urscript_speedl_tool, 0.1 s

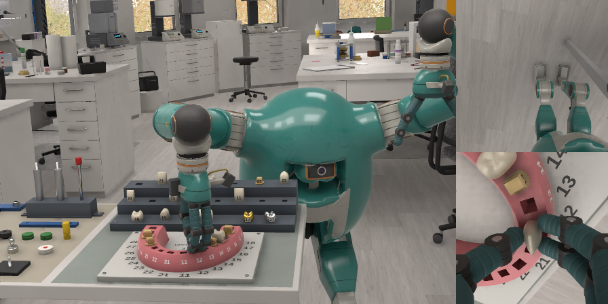R -85 447 1198, -4 100 6, 42 8 -91, 10, tips 0 -15 146, 12 12 147, -12 12 147. L 426 302 1383, 0 100 0, -100 0 -3, 126, tips 0 75 145, 12 -74 147, -12 -74 147. Base. Camera 510, -1 22 97, 100 4 0

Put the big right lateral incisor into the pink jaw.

speedl(in_tool([-0.001, -0.002, -0.040, 0.00, 0.00, 0.00]), a=5) # right
rq_move(223) # right
set_thumb([0.000, -0.009, 0.001]) # right
set_index([0.000, 0.012, 0.001]) # right
set_middle([0.000, 0.014, 0.001]) # right
speedl(in_tool([0.000, 0.000, 0.000, 0.00, 0.00, 0.00]), a=5) # left
rq_move(0) # left
set_thumb([0.000, 0.000, 0.000]) # left
set_index([0.000, 0.000, 0.000]) # left
set_middle([0.000, 0.000, 0.000]) # left
set_base([0.000, 0.000, 0.00])
